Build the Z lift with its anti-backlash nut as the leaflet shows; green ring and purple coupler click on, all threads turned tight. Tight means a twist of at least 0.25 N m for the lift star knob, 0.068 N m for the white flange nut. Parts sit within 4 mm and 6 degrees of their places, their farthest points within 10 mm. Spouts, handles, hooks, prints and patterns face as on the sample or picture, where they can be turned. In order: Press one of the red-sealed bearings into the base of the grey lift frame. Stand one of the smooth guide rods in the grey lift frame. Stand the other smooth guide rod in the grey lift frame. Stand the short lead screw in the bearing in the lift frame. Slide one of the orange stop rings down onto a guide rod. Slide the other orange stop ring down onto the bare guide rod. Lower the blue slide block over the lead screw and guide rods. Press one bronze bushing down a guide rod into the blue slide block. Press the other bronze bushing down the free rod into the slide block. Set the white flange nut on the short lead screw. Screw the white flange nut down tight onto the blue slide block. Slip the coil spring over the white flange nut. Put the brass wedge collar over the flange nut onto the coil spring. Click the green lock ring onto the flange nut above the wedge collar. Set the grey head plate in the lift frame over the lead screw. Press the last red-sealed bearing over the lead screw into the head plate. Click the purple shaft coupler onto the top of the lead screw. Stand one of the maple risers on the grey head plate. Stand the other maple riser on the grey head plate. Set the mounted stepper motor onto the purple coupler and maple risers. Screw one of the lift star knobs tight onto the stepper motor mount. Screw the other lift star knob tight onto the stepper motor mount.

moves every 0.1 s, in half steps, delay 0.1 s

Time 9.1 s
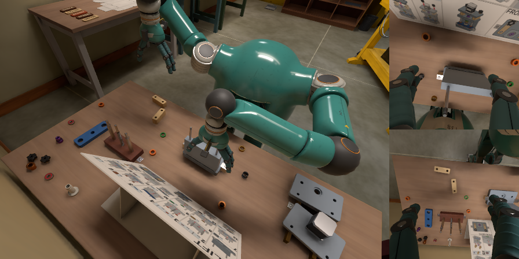C549 R470600417500600500590500456126t500425646i512574647m488574647e469563489 L523634335500600500410500544126t500575645i512426647m488426647e591593313

hold
E508498
E525493
E540489
E539489
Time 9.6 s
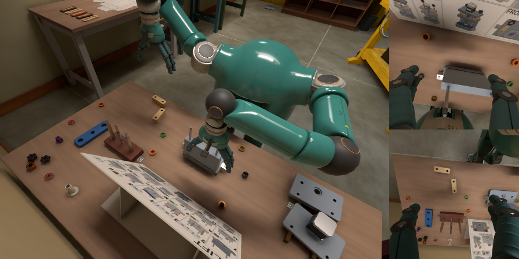C549 R470600417500600500590500456126t500425646i512574647m488574647e469563489 L523634335500600500410500544126t500575645i512426647m488426647e591593313

hold
hold
hold
hold
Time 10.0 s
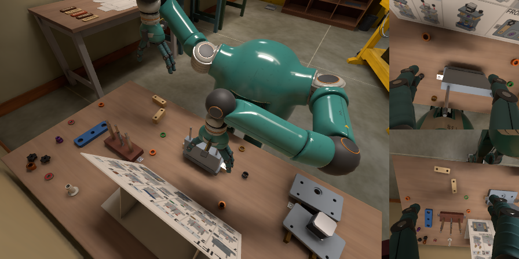C549 R470600417500600500590500456126t500425646i512574647m488574647e469563489 L523634335500600500410500544126t500575645i512426647m488426647e591593313

hold
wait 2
R501494502e516482505 L500492500
R502478504498500501500e541446515 L500474500498500501500e504472507
R504458504496500502500e555416520 L501452502496500502500e508448516
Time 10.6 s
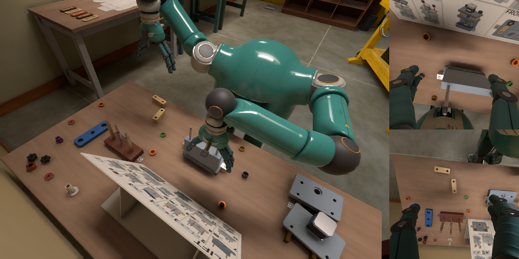C549 R470598417499600500590500456126t500425646i512574647m488574647e473558490 L523631335500600499410501544126t500575645i512426647m488426647e592590313

R504448504496500502500e550408515 L502444504496500502500e512436523
R501450502e538412508 L501450502e511438526
R499460498e525420501 L499462498e512448528
R497476495502500499500e513428496 L498482496504500498500e510460529
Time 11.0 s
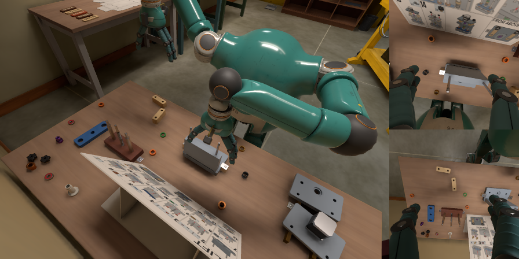C549 R471587418498600498590501456126t500425646i512574647m488574647e481543493 L523620336499600498410500544126t500575645i512426647m488426647e593579318

R496496493504500498500e509450487 L499506498e506486517
R496506493e507478487 L499514498504500498500
hold
hold
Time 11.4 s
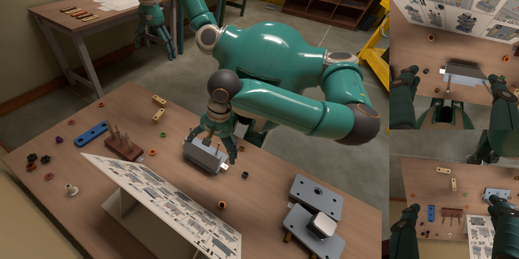C549 R470587417500600500590500456126t500425646i512574647m488574647e483532491 L523621335501600501410501544126t500575645i512426647m488426647e594576321

hold
R502498504500500500500
hold
R497500499499498498500
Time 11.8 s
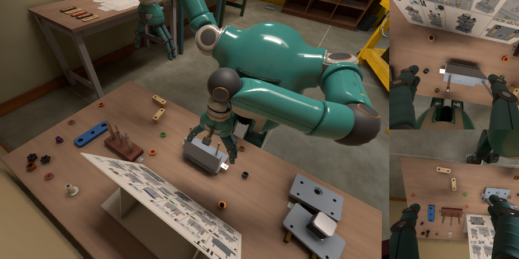C549 R470586417500600500590500456126t500425646i512574647m488574647e484532491 L523621335501600500410501544126t500575645i512426647m488426647e594575321

R497502499496496496500
R497504499495494494500e480522510
R496506497492490493500e471530510
R496508493492486493500e467534510
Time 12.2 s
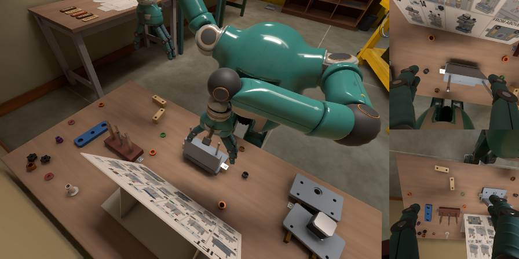C549 R470587416504600496592495460126t500425646i512574647m488574647e480536493 L523621335501600500410501544126t500575645i512426647m488426647e594575321

R498508492491484491500e463538507
R500510487490480489500e459542503
R502510481488478490500e456544497
R504512478488474490500e450548489
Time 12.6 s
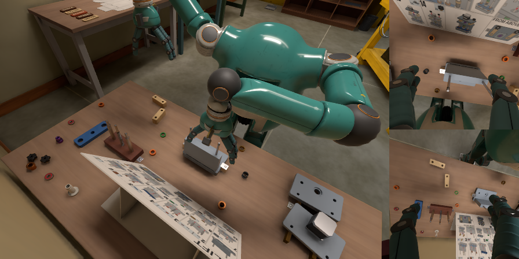C549 R470589413513599489596485475126t500425646i512574647m488574647e471545493 L523621335501600500410501544126t500575645i512426647m488426647e594575321

R509514473489470492500e450546480
R512514467489466492500e449544470
R520512463492464493500e448540459
R522506460494462496500e453532450
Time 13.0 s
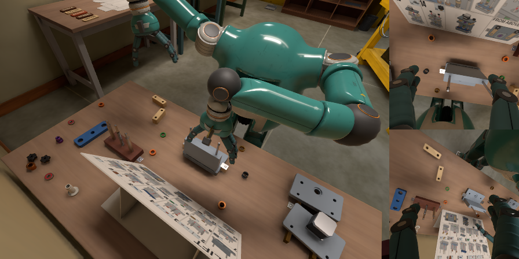C549 R473592406522597486598478501126t500425646i512574647m488574647e459555487 L523620335501600500410501544126t500575645i512426647m488426647e595575321

R528504457493460499500e457526441
R532504457495458503500
R533498459496458504500
R536498460497460508500e478496433
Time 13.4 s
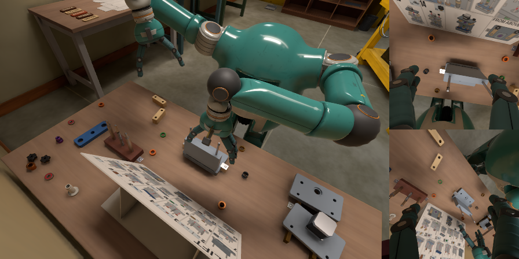C549 R480593397525596490592480532126t500425646i512574647m488574647e451559472 L523620335501600500410501544126t500575645i512426647m488426647e594575321

R535496462498462510500e485486434
R538492465498460514500e492478430
R536492469501464515500e497474432
R531490473501468515500e503472443
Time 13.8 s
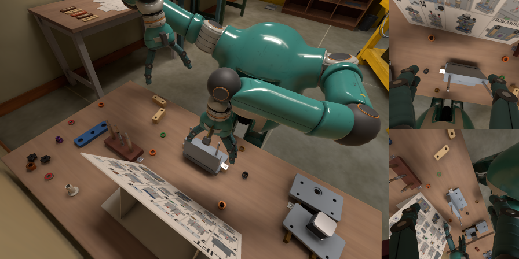C549 R488592389517598496581488557126t500425646i512574647m488574647e449555457 L523621335501600500410501544126t500575645i512426647m488426647e594575321

R527488478499472516500e509468451
R522492482501474515500e509472460
R521492487500478513500e512472467
R517492489501484511500e511478472
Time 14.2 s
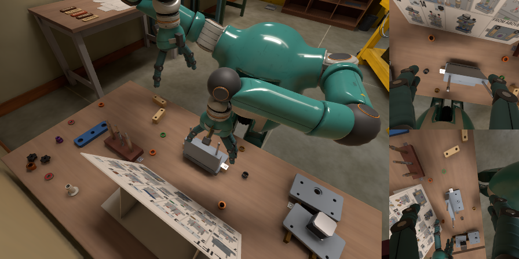C549 R492590385507600499570496571126t500425646i512574647m488574647e450550450 L523621335501600500410501544126t500575645i512426647m488426647e594575321

R512492492501488511500e512478479
R506496495502492508500e508484485 L500500500
R505496497500494504500e505490493
R502498499
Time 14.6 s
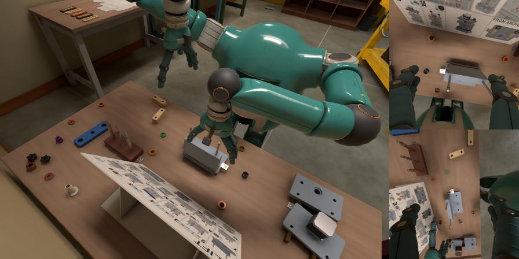C549 R494588384500600500564500577126t500425646i512574647m488574647e452545444 L523620335501600500410501544126t500575645i512426647m488426647e594575321

L500504500500500500500
hold
hold
hold
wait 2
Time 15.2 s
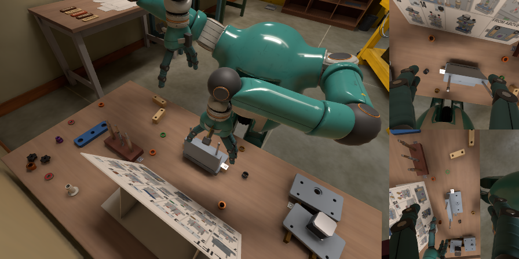C549 R494588384500600500563500578126t500425646i512574647m488574647e453545444 L523620335501600500410500544126t500575645i512426647m488426647e595575322

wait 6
R487512493500510500500t500502500i500498500m500498500 L524490499500484500500
R475524486500520500500t500511500i500489500m500489500 L551478499500464500500
R465536479500528500500t500512500i500488500m500488500 L572468497500450500500
R459540476500530500500t500510499i500489499m500489499 L583464496500440500500
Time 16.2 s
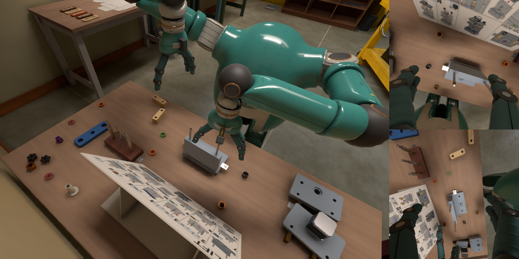C549 R490593381500600500573500568113t500434646i512564647m488564647e451547445 L533616335500600500402500522126t500575645i512426647m488426647e603572318

R461536479500528500500t500507499i500490499m500490499 L588460496500436500500e587460486
R470528484500522500500t500506500i500489500m500489500 L592458496502434499500e593446494
R485514492498512501500t500506500i500488500m500488500 L592458496502434499500e592452501
Rt500506500i500487498m500487498 L592458496502434499500
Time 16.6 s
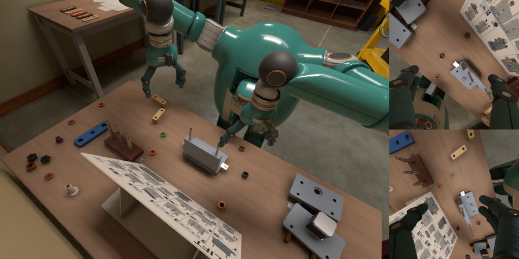C549 R483600377500600500583500556091t500443646i512551647m488551647e450550445 L553607334500600500404500473126t500575645i512426647m488426647e623563317

Rt500508500i500488494m500488494 L590458497502434499500
R500500500t500508500i500487487m500487487 L590460497502436499500
Rt500509499i500488486m500488486 L590460497500436500500
Rt500509495i500490490m500490490 L589458495500434500500
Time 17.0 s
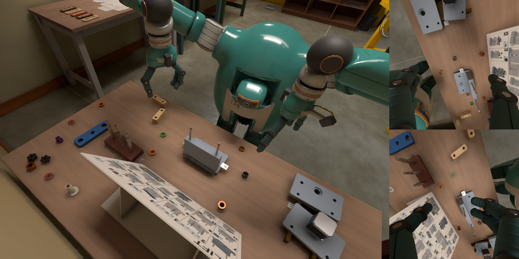C549 R483600377500600500583500556068t500451646i512535637m488535637e450550445 L571599334499600500424499435126t500575645i512426647m488426647e639558319

Rt500509492i500497496m500497496 L589458495502436499500
Rt500510488i500498499m500498499 L588462496501438497500
Rt500512488 L572468497501448497500
Rt500509497i500497499m500497499 L553476498502462499500
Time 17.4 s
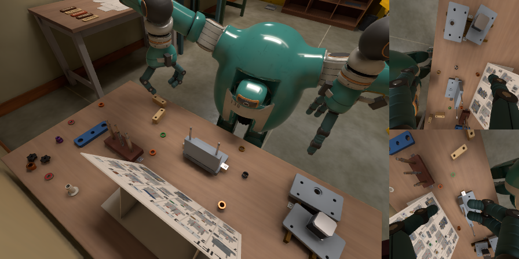C549 R483599378500600500583500556048t500464635i512529631m488529631e450550445 L590591333500600499463499407126t500575645i512426647m488426647e659554326

Rt500506503i500492498m500492498 L528486497500478500500
Rt500496503i500499500m500499500 L508496498
Rt500499496i500502501m500502501
Rt500500495
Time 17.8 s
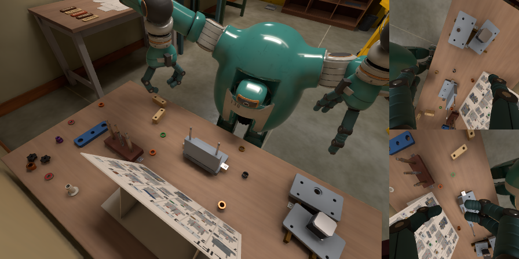C549 R483599378500600500583500556041t500468634i512526630m488526630e450550445 L595588333500600500476499403126t500575645i512426647m488426647e666553330

Ri500502500m500502500
Rt500505498i500495498m500495498 B501497501
Rt500501499i500501500m500501500 B502492502
Ri500501500m500501500 B503487504
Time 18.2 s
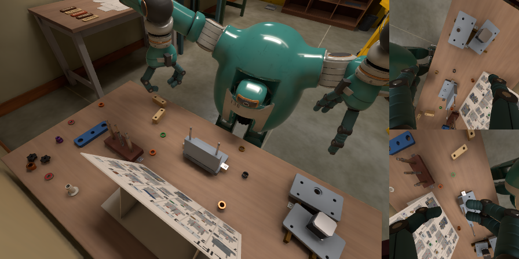C549 R482599377500600500583500556037t500472630i512526630m488526630e449550445 L595588333500600500476500403126t500575645i512426647m488426647e665553331

B505482506
B507477507
B508473508
B508470509
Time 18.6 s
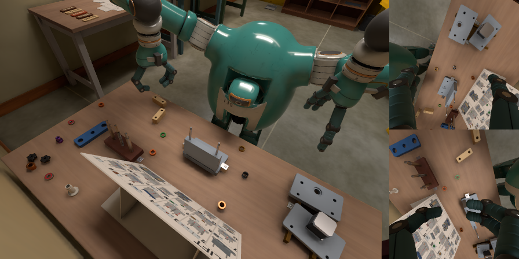C549 R473599377500600500582500558040t500471629i512528630m488528630e439550444 L586588336500600500478500402126t500575645i512426647m488426647e657553334

B509468510
B509466510
B510465511
B510464511
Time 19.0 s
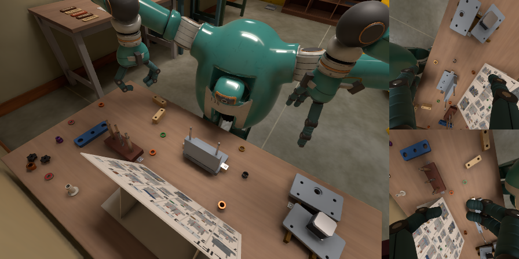C549 R460599377500600500580500560040t500471629i512528630m488528630e423550442 L574588339500600500481499402126t500575645i512426647m488426647e645553340

B510465511
B509466510
B509468509
B508471509
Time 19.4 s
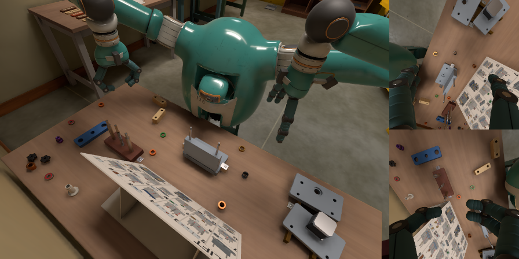C549 R447599376500600500578500563040t500471629i512528630m488528630e411550441 L563588341500600500484500401126t500575645i512426647m488426647e635553344

L500500500 B507476508
B506480506
B504484505
B503489504
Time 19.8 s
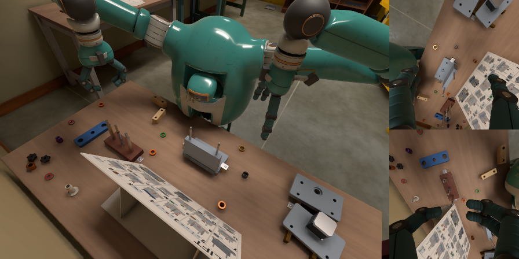C549 R438600375500600500577500564040t500471629i512528630m488528630e399550439 L554588343500600500486500401126t500575645i512426647m488426647e625553347

B501494502
hold
hold
hold
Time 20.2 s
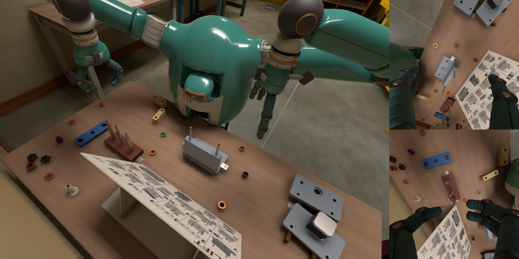C549 R436599375500600500576500565040t500471629i512528630m488528630e396550438 L553588344500600500487499401126t500575645i512426647m488426647e623553348

hold
hold
hold
hold
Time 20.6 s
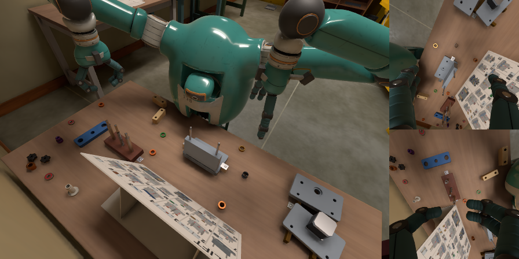C549 R436599375500600500576500565040t500471629i512528630m488528630e396550438 L552588344500600500487500401126t500575645i512426647m488426647e623553348

R485516488500512500500
R465536475500528500500
R448554462500540500500
R438564454500548500500
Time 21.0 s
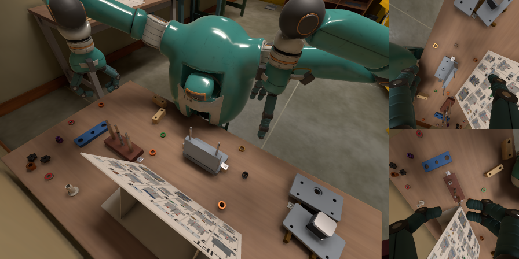C549 R429606370500600500587500550040t500471629i512528630m488528630e395552437 L552588344500600500487500401126t500575645i512426647m488426647e623553348

R435568451500552500500
R435568451500554500500
R433568450500554500500
R433568450498552501500
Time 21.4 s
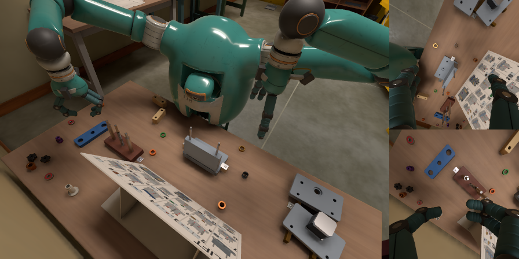C549 R417620361501600501599499516040t500471629i512528630m488528630e394556433 L552588344500600499487499401126t500575645i512426647m488426647e623553348

R434570450498552501500e502520465
R434568450498554501500
R433568450500554500500
R433570450500554500500
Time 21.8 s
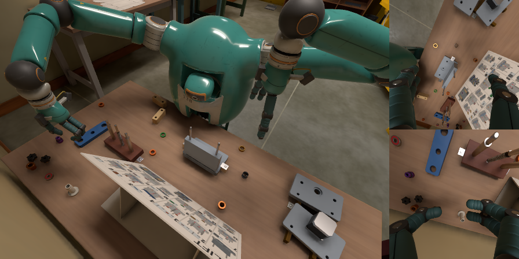C549 R400638349501600501595499470040t500471629i512528630m488528630e395564422 L553588344500600499487499401126t500575645i512426647m488426647e623553348

R434568450498552501500
R433568450499552503500
R435568451501552502500
R440566452498550501500
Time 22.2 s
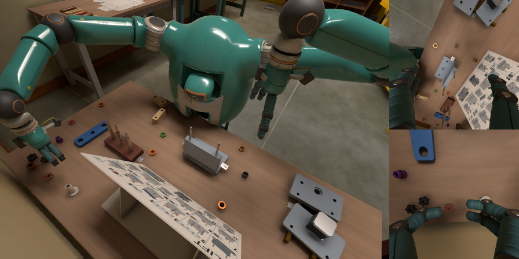C549 R385653338500600501576500435040t500471629i512528630m488528630e398575409 L552588344500600499487499401126t500575645i512426647m488426647e623553348

R449552459498542501500
R461538470498530501500
R481520484498516501500
hold
